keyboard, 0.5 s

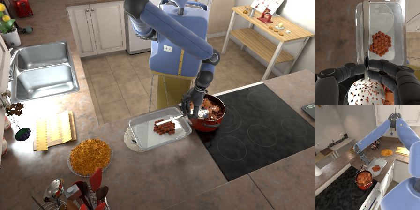R 207 907 833, -21 98 -6, -31 -1 95, 5, tips 0 -16 159, 15 11 160, -15 12 160. Base. Camera 1093, 3 71 70, 100 -4 0

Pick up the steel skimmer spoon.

> d56 f5 w100 e7 j1 x5
